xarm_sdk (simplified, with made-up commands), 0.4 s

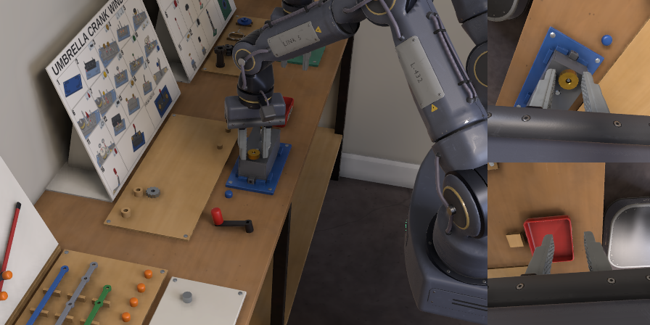R 493 -353 110, 0 0 -100, -100 -3 0, 38. L 499 -48 70, 0 1 -100, 90 44 0, 33. Base. Camera 147 1218 1010, 23 -77 -59, -96 -29 1
right.set_servo_cartesian([492.7, -353.3, 109.6, 179.8, 0.0, -88.2])
right.set_gripper_position(291)
left.set_servo_cartesian([498.6, -48.1, 70.0, 180.0, -0.4, 116.4])
left.set_gripper_position(252)
base.move(0.0, 0.0, 0.0)

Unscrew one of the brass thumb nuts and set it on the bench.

right.set_servo_cartesian([492.7, -353.3, 109.6, 179.7, 0.0, -88.2])
left.set_servo_cartesian([498.6, -48.6, 70.0, 180.3, -0.1, 61.6])
base.move(0.0, -0.1, 0.0)
